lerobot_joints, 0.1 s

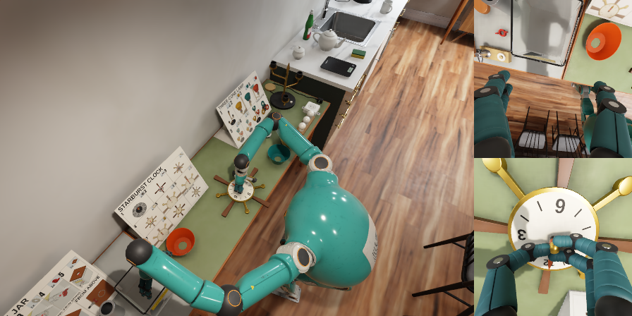R joints 121 62 -80 118 97 -84 -11, 443 -98 37, 0 1 -100, -6 100 1, 0, tips 0 -11 127, 12 8 128, -12 0 127. L joints 158 89 -104 63 -73 113 -84, 518 480 291, 0 0 -100, 0 -100 0, 126, tips 0 75 145, 12 -74 147, -12 -74 147. Torso joints 325. Base. Camera 163 603 1298, 24 -56 -80, -92 -39 0
{"right_j1.pos": 121.3, "right_j2.pos": 61.8, "right_j3.pos": -80.4, "right_j4.pos": 118.3, "right_j5.pos": 97.5, "right_j6.pos": -83.6, "right_j7.pos": -10.7, "right_grip.pos": 0, "right_thumb_x.pos": 0.0, "right_thumb_y.pos": -10.9, "right_thumb_z.pos": 126.7, "right_index_x.pos": 11.5, "right_index_y.pos": 7.8, "right_index_z.pos": 128.2, "right_middle_x.pos": -11.5, "right_middle_y.pos": -0.1, "right_middle_z.pos": 126.8, "left_j1.pos": 157.5, "left_j2.pos": 88.5, "left_j3.pos": -104.4, "left_j4.pos": 63.1, "left_j5.pos": -73.1, "left_j6.pos": 113.4, "left_j7.pos": -84.1, "left_grip.pos": 100, "left_thumb_x.pos": 0.0, "left_thumb_y.pos": 75.1, "left_thumb_z.pos": 145.4, "left_index_x.pos": 11.5, "left_index_y.pos": -74.1, "left_index_z.pos": 146.5, "left_middle_x.pos": -11.5, "left_middle_y.pos": -74.1, "left_middle_z.pos": 146.5, "t1.pos": 324.6, "forward.pos": 0.0, "left.pos": 0.0, "turn_left.pos": 0.0}

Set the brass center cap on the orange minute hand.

{"right_j1.pos": 121.4, "right_j2.pos": 61.5, "right_j3.pos": -80.4, "right_j4.pos": 118.3, "right_j5.pos": 97.5, "right_j6.pos": -83.7, "right_j7.pos": -10.4, "right_grip.pos": 1, "right_thumb_x.pos": 0.0, "right_thumb_y.pos": -13.5, "right_thumb_z.pos": 126.7, "right_index_x.pos": 11.5, "right_index_y.pos": 9.9, "right_index_z.pos": 128.1, "right_middle_x.pos": -11.5, "right_middle_y.pos": 2.4, "right_middle_z.pos": 126.8, "left_j1.pos": 157.6, "left_j2.pos": 88.5, "left_j3.pos": -104.4, "left_j4.pos": 63.1, "left_j5.pos": -73.1, "left_j6.pos": 113.5, "left_j7.pos": -84.2, "left_grip.pos": 100, "left_thumb_x.pos": 0.0, "left_thumb_y.pos": 75.1, "left_thumb_z.pos": 145.4, "left_index_x.pos": 11.5, "left_index_y.pos": -74.1, "left_index_z.pos": 146.5, "left_middle_x.pos": -11.5, "left_middle_y.pos": -74.1, "left_middle_z.pos": 146.5, "t1.pos": 324.5, "forward.pos": 0.0, "left.pos": -0.2, "turn_left.pos": 0.0}
